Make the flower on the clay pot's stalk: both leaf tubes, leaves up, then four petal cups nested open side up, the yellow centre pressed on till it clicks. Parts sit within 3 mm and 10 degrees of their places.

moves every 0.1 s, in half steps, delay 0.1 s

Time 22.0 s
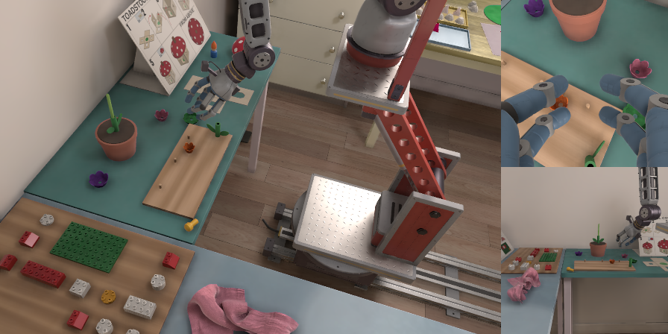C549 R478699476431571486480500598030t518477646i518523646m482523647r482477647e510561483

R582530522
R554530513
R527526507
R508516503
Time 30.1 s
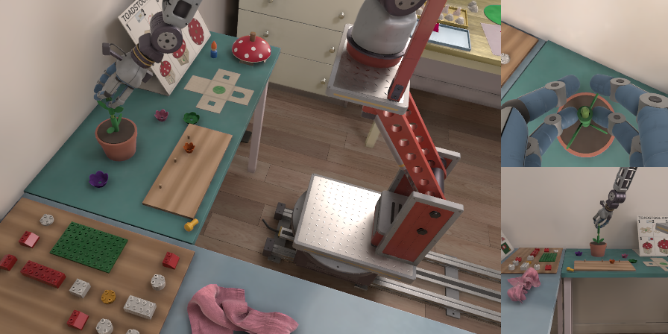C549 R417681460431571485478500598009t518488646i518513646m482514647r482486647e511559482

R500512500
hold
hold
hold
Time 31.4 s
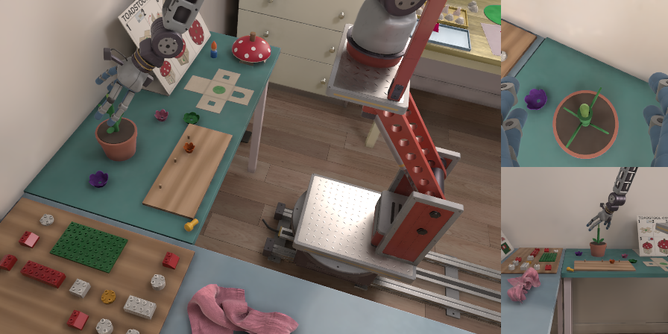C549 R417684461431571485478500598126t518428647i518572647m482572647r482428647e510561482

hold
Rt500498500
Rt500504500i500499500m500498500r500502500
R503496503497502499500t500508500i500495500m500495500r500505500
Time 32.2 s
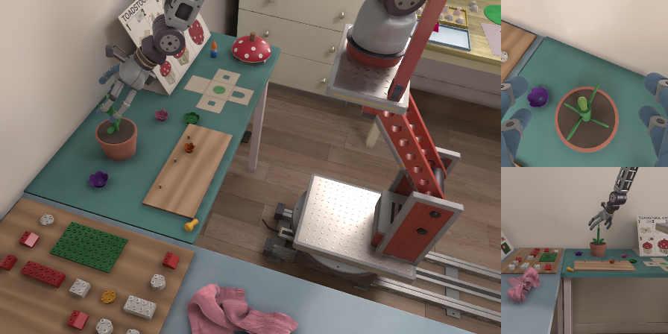C549 R419682462433572485482504598108t518439647i518564647m482564647r482436647e511559482

R547498532487524480500t500504499i500489499m500490499r500510499
R555508539485530476500t500504500i500489500m500490500r500510500
R559514544484534474500t500506500i500489500m500490500r500511500
R563524546483538472500t500507500i500489496m500489498r500511497
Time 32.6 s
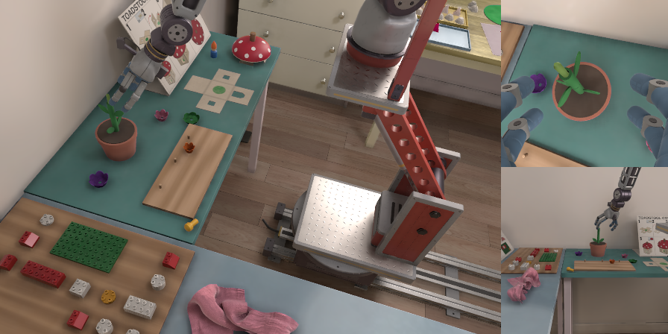C549 R429683469441580488501515599089t518445647i518550647m482552647r482448647e514553485

R562528549483540472500t500508500i500489491m500489494r500511493
R559536548485542472500t500508500i500489487m500489490r500511489
R558540546485542472500t500508496i500496493m500495493r500505493
R555544545488542473500t500508492i500497494m500496493r500504493
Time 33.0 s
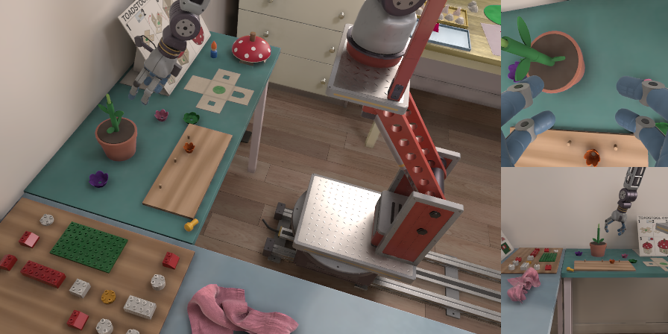C549 R442689478455589493531523592065t518455647i518535637m482537640r482463639e515551489

R554548546488542473500t500508489m500497494r500502495
R551550541489544474500t500505493
R549552541490544474500t500504495
R549556541493544475500t500503497i500499500m500499500
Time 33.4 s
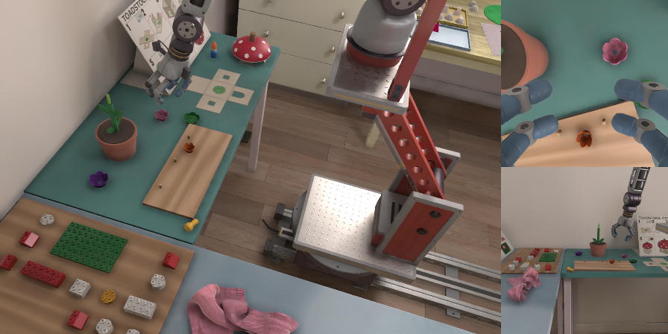C549 R453699487470595496561522576054t518464636i518534633m482534633r482466633e512554493

R547558540495544474500t500500502i500497499m500497499r500503499
R543560538496544476500t500499501i500499500m500500501r500500501
R539560533496544477500t500500499m500499500r500501501
R535558528498540481500t500502497i500501501m500502501r500499501
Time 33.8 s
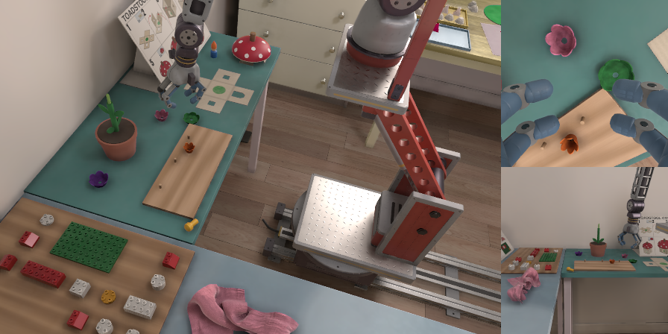C549 R462711495486599499584512553052t518465636i518532633m482533633r482467633e508561497

R529552524499536483500i500501500m500501500
R521544517498528486500
R514536511500522489500t500500499
R510526507501514493500
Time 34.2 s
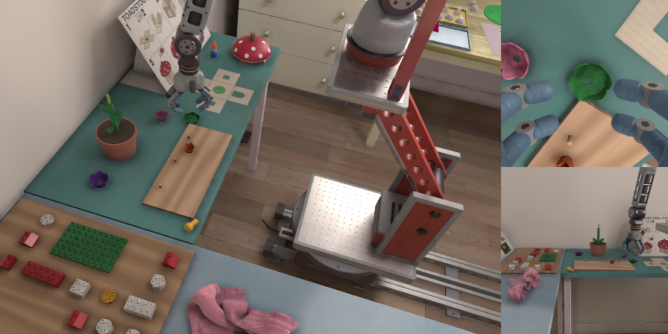C549 R468721499497600499595503532051t518467633i518533633m482534633r482467633e504570500

R503516503500508496500
R501508502499504498500
hold
hold
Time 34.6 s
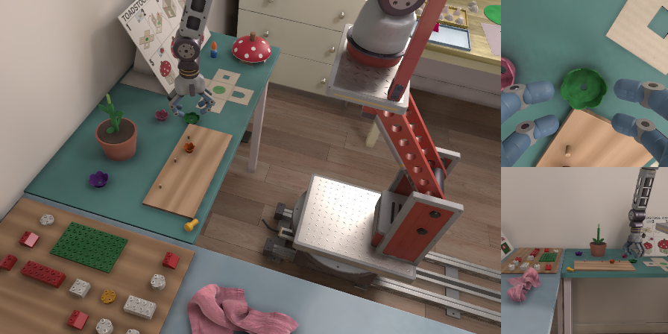C549 R469724500500600499597500526051t518466633i518533633m482534633r482467633e502574501

hold
R500508500
R500518500
R499528498
R499532498
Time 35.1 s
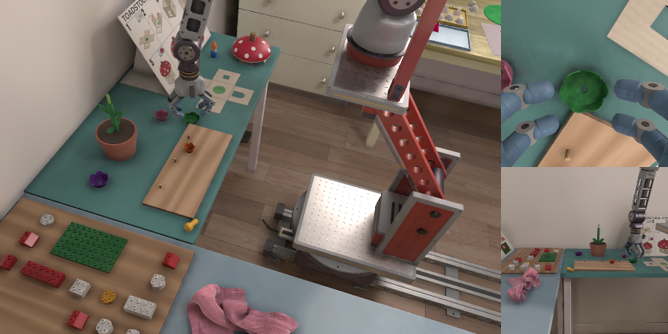C549 R469727500500600500596500526051t518466633i518533633m482534633r482467633e502575501

R500530500
R501526502t500502498i500498498m500499498r500501498
R500520500t500501500i500498500m500498500r500501500
R498514501t500501500i500498500m500498500r500501500
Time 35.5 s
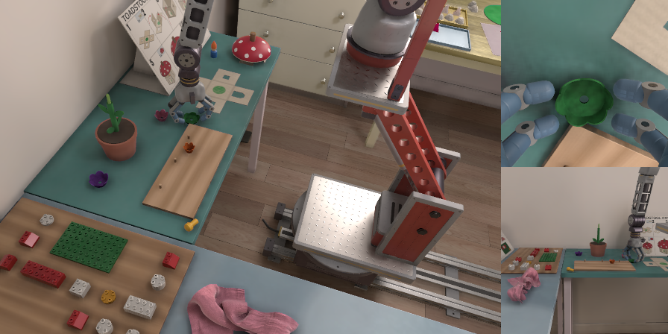C549 R469732500500600500596500526049t518467632i518532632m482533632r482467632e500581501

R500506500i500499500m500499500r500501500
R500502500i500499499m500499499
Rr500501499
Rt500501498i500501498m500500498r500500498
Rt500504498i500497499m500497499r500503498
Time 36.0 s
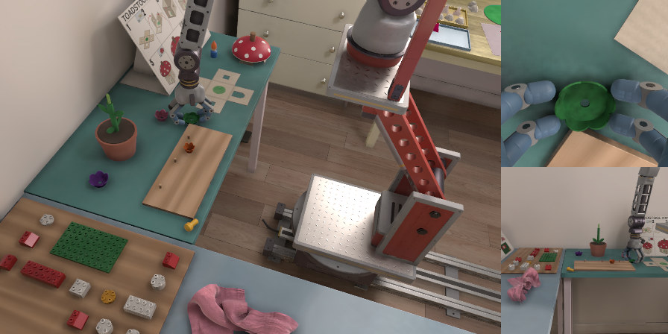C549 R469734500500600500596500526047t518468632i518531631m482531631r482469632e500582500

Ri500495500r500504499
Rt500503500i500495500m500495500r500505500
Rt500504500i500495500m500495500r500505500
Rt500502499i500499499m500498499r500501499
R500498500t500501499i500499499
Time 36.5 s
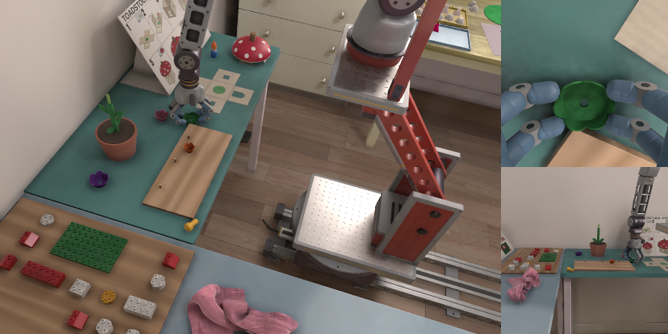C549 R469734500500600500596500526038t518472631i518526631m482527631r482473631e500582500

R500488500
R500478500t500501500m500499500r500501500
R500472500
R500472500
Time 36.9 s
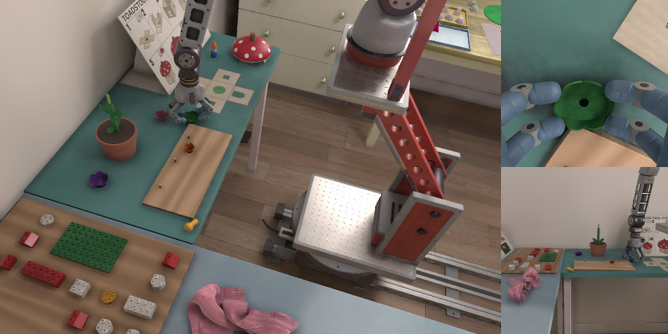C549 R469731500500600500596500526037t518473630i518526630m482527630r482473630e500580501

R500480500t500501500i500499500
hold
hold
hold
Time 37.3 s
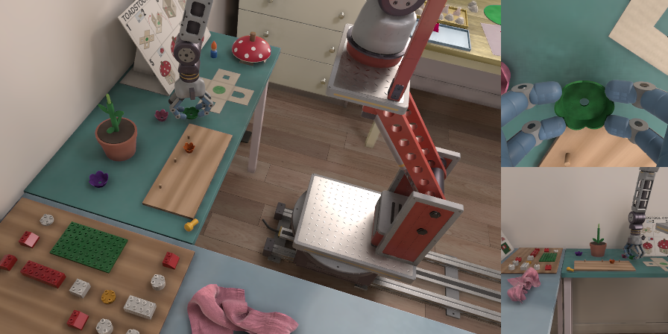C549 R469728500500600500596500526036t518473630i518525630m482526630r482474630e501577501

R495492498502498499500
R488480492500494500500
R477460484500490500500
R468444477500486500500
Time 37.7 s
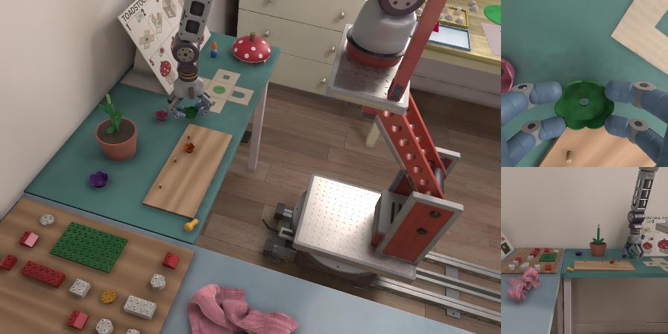C549 R468726499500600500596500528036t518474630i518525630m482526630r482474630e502576500

R457428469500482500500
R449420464500478500500
R442416458500476500500
R439416457500476500500
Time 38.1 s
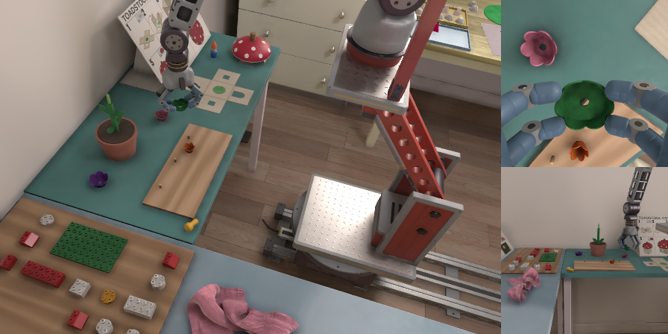C549 R460713493500600500592500539036t518474630i518525630m482526630r482474630e505567496

R438418455500476500500
R436420456500476500500
R436424454500476500500
R432426452500476500500
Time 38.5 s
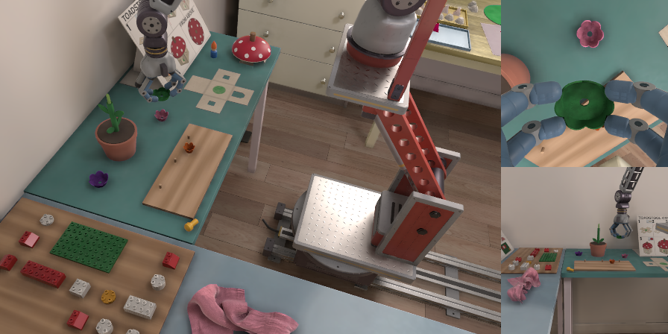C549 R448696485500600500584500554036t518474630i518525630m482526630r482474630e508562491

R430430451500476500500
R428434447499476498500
R425440446498476501500t500501500
R424450444498476501500
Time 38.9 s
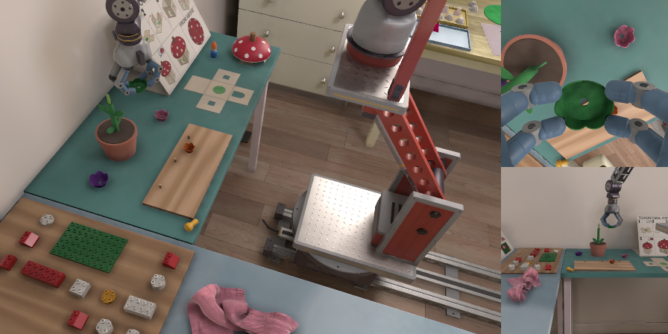C549 R434681475500600501574499567036t518474630i518525630m482526630r482474630e508563487

R430466451500480500500
R440484459500484500500
R461500472500488500500
R478510481498492501500
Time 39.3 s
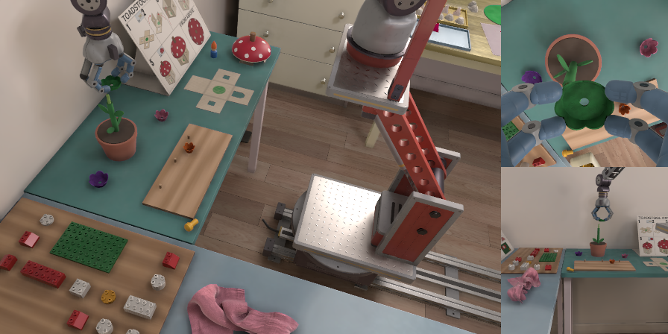C549 R420674465500600500563499577036t518474630i518525630m482526630r482474630e504574482

R490512493
hold
hold
hold
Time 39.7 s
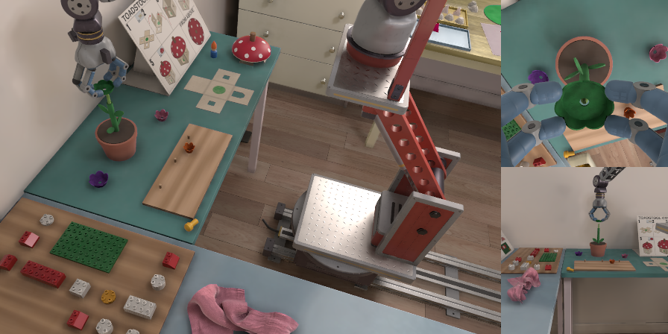C549 R417675462500600500561500579036t518474630i518525630m482526630r482474630e503579481

R504504498
R506506495
R508510494
R508512494
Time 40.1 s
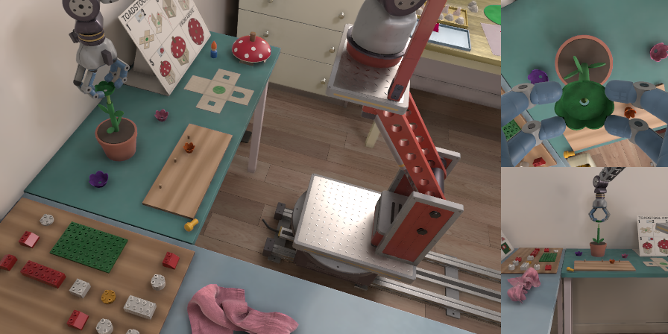C549 R418676462500600500561500579036t518474630i518525630m482526630r482474630e503578481

R505514498
R502514499
R500518500
R500520500
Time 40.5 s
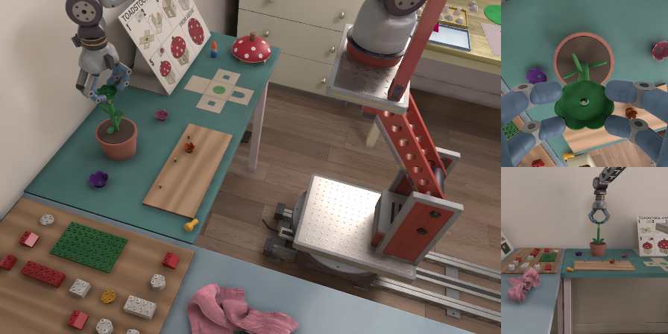C549 R419679461500600500561500579036t518474630i518525630m482526630r482474630e503578480

R500524500
R500526500
R500524500
R500518500
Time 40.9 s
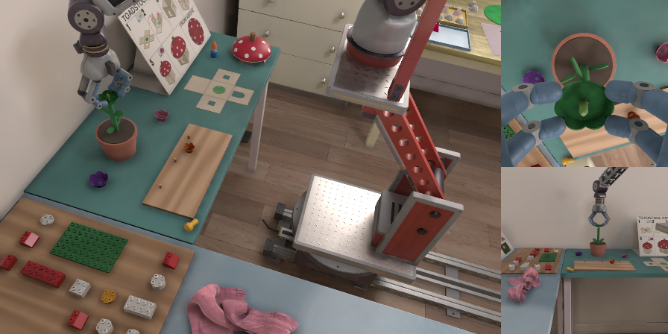C549 R419684461500600500561500579036t518474630i518525630m482526630r482474630e502581480

hold
hold
hold
hold
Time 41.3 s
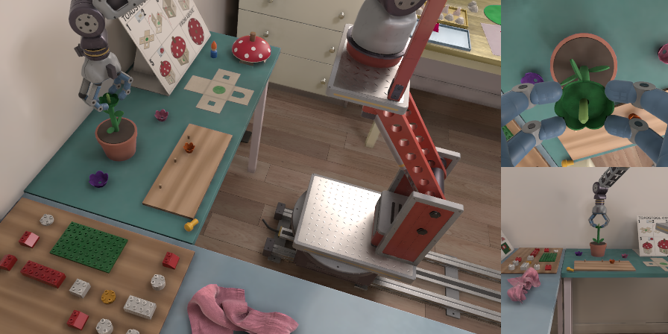C549 R419685461500600500561500579036t518474630i518525630m482526630r482474630e502583480

R500500500i500499500
Rt500496505i500505506m500505506r500495506
Rt500486513i500520515m500519515r500480515
Rt500463517i500537517m500537517r500463517
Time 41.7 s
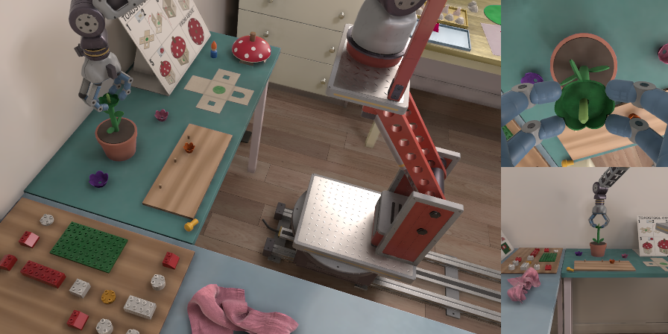C549 R419685461500600500561500579040t518472633i518528633m482529634r482471633e502583480

Rt500461511i500542510m500541510r500459510
hold
Rt500486499
Rt500493499i500504499m500504499r500496499
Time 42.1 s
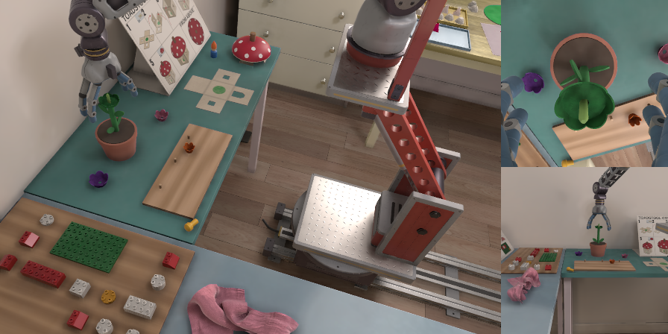C549 R419685461500600500561500579124t518431648i518572647m482572647r482428647e502583480

hold
hold
R503492501496498502500t500504500i500498500m500499500r500502500
R503482503493496503500t500508500i500495500m500495500r500506500
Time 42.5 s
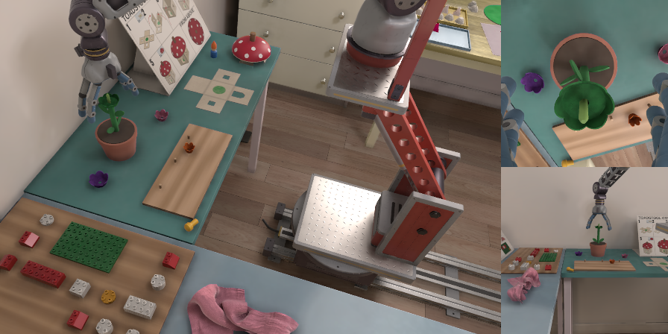C549 R419685461500600500561500579126t518426647i518574647m482574647r482426646e502583480

R508462503484496507500t500511500i500492500m500492500r500509500
R512448503476494511500t500510500i500490500m500490500r500510500
R523430503472494517500t500508500i500489500m500489500r500510500
R530426499472492521500t500506500i500489500m500489500r500510500
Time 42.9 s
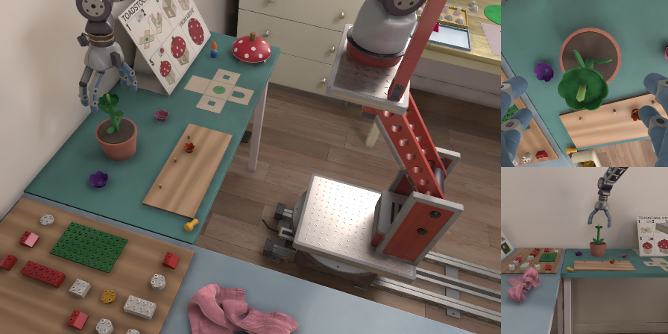C549 R421677462494599487557514581109t518439647i518564647m482564647r482437647e505572484

R541426493476494524500t500504500i500489500m500490500r500511500
R545438482480494524500t500504500i500489500m500490500r500512500
R544466467486494522500t500505500i500489500m500490500r500512500
R536496458491492519500t500507500i500489500m500490500r500511500
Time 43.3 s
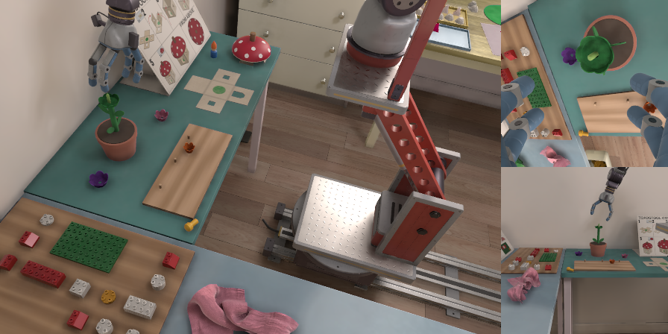C549 R428664459479594472549535579090t518445647i518550647m482552647r482450647e515551489

R517534446498492521500t500508500i500496500m500490500r500505500
R502556440503492525500t500508500i500495500m500496500r500504500
R488576440509494529500t500508500m500496500
R479580444514496531500t500498500i500496500r500504500
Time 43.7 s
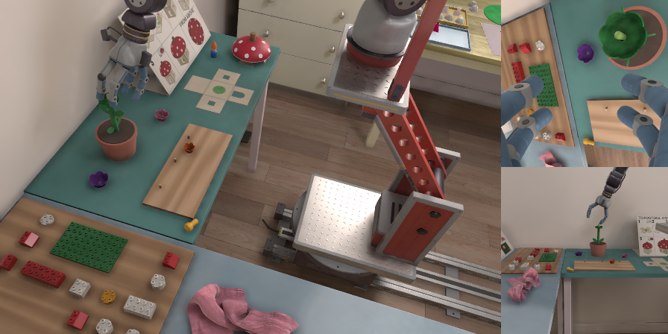C549 R431671448466589469539543582073t518454647i518543647m482542647r482458647e518548484

R472580447520498530500t500497500i500496500m500496500r500504500
R471574454521498528500t500500499i500499500m500499500r500501500
R476552465518500520500t500504500
R482534480513500514500t500505500
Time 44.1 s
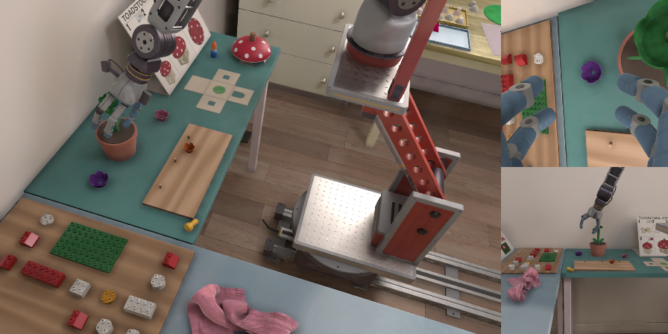C549 R425686439450584480529538588069t518454647i518539647m482540647r482461647e514559472

R487520486510502508500t500501500i500499500m500499500r500501500
R491520489511502506500t500501500i500498500m500498500r500502500
R490520487511502506500t500502500i500501500m500501500r500499500
R489520490511500506500
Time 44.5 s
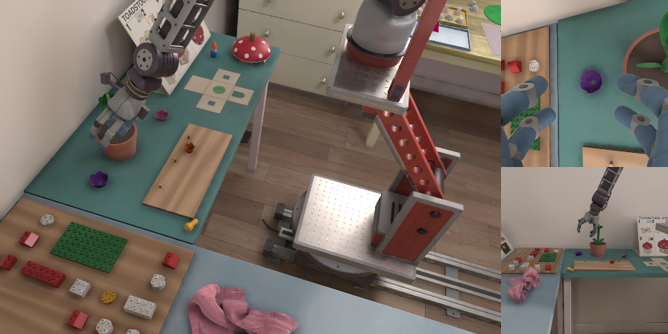C549 R423690436444582487528534590066t518457647i518539647m482539647r482461647e512565467

R486528484514500507500
R477542478520504511500
R470562472529506516500
R467574471535508515500
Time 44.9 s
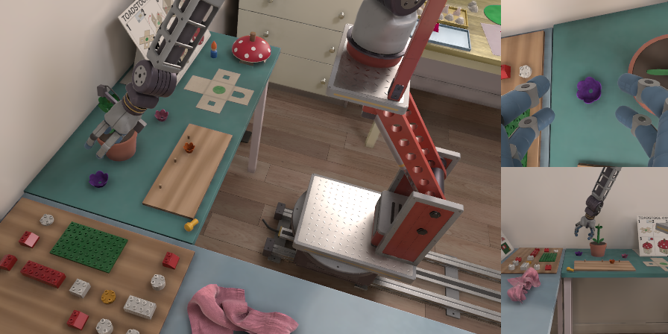C549 R419697433440580497528524593065t518459647i518540647m482541647r482460647e511573461

R466574474534510513500
R469572481531512510500
R475562487526510508500
R483544492518508505500
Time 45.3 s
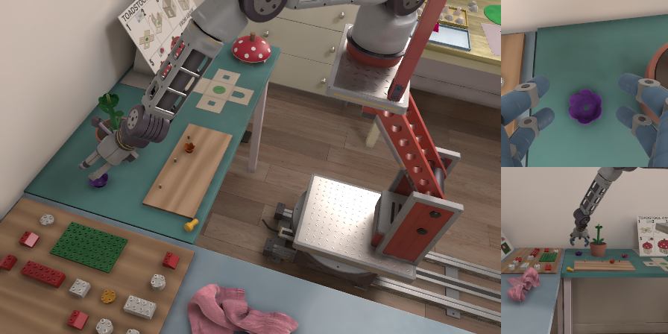C549 R413712429434573519533505594065t518459647i518540647m482541647r482460647e511595451

R489526496510506502500
R496512500
hold
hold
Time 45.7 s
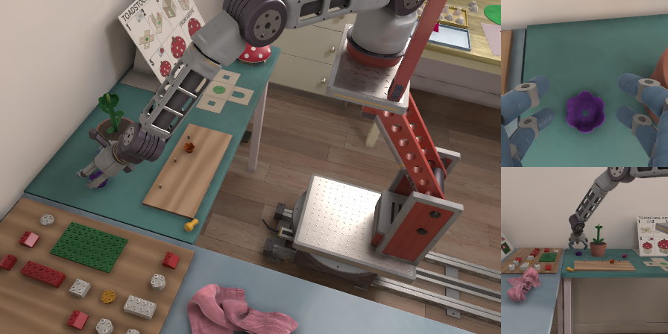C549 R411717429434571526536500593065t518459647i518540647m482541647r482460647e511608448

hold
R498508501
R495518502
R493528503
R491530504501500502500
